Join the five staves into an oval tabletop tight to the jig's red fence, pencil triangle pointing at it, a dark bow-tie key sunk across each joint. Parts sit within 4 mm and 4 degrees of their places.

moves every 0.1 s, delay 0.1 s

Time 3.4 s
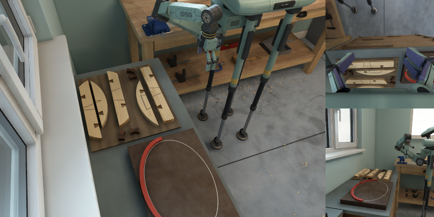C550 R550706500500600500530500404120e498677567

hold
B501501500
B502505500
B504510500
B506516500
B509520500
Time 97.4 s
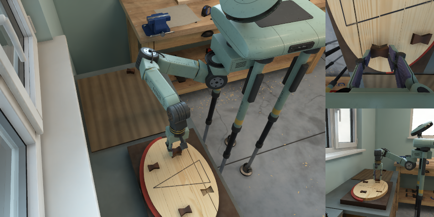C550 R515748403500600500406500466045e481694487

R500508500
R500509500
R500507500
R500506500
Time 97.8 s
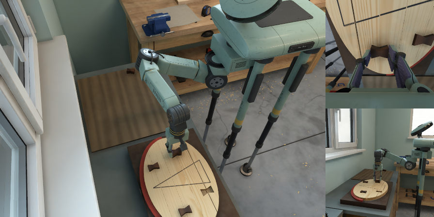C550 R515751403500600500406500466045e481695487

R500506500
hold
hold
hold
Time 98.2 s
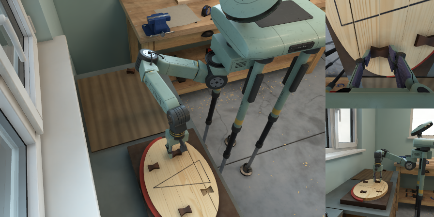C550 R515753403500600500406500466045e481696487

R500503500
R500506500
R500506500
R500503500
R500502500
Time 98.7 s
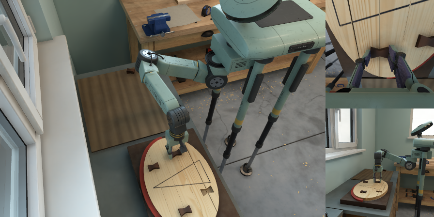C550 R515755403500600500406500466045e480697487

hold
hold
R500502500501500500515
hold
hold
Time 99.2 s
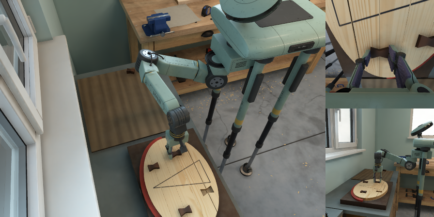C550 R515755403500600500406500466046e480697487

hold
hold
hold
R500496501
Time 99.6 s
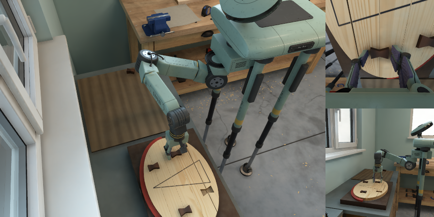C550 R515756403500600500406500466060e480697486

R500488501
R496481510
R490478524500502500500
R483481539500503500500
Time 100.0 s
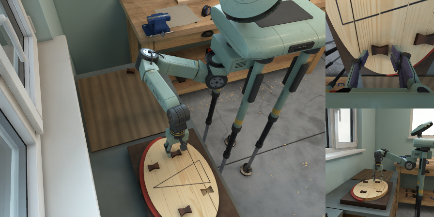C550 R514751404500600500406500466060e481695488

R479491550500504500500
R477498555500505500500
R476500557500505500500
R475500558501504499500
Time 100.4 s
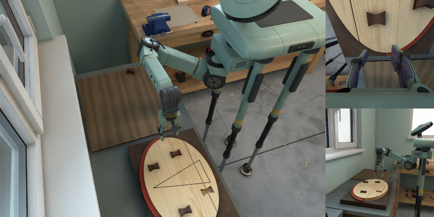C550 R506746424500600499404499472060e482695511

R476501557501504499500
R476501557501505500500
R476500557501505500500e529508556
R475500557501504500500e536500553
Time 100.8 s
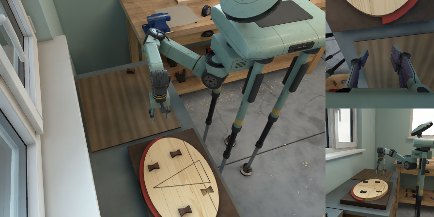C550 R495746449500600499402500479060e490700539

R476500556501504500500e537503547
R475501558501505500500e542499544
R475500556501505500500e542496538
R475500557501505500500e539501532
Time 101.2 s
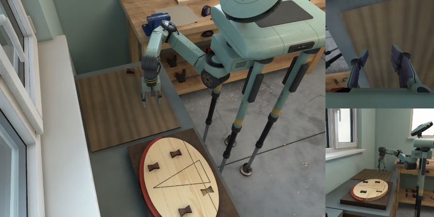C550 R484746474500600499401500485060e506702560

R476500556500504500500e540497527
R476500557500504500500e539494522
R476499556501505501500
R475500557501505501500
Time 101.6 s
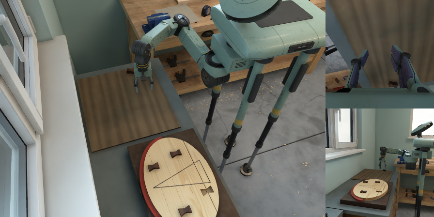C550 R474746499501600499400501492060e524701573

R475501557501504501500e522500510
R476501555501504500500e521489506
R476500556501505500500e516492504
R476499556501505501500
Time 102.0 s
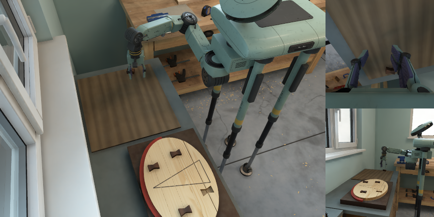C550 R463746524501600499400501499060e534700578

R475500556501505501500
R478507550501504501500
R483518538501503501500
R489524525
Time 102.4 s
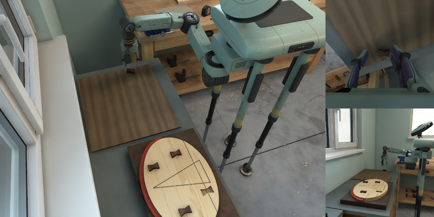C550 R453747547500600499400501506060e536702579

R494523511
R498515501
hold
R500502500
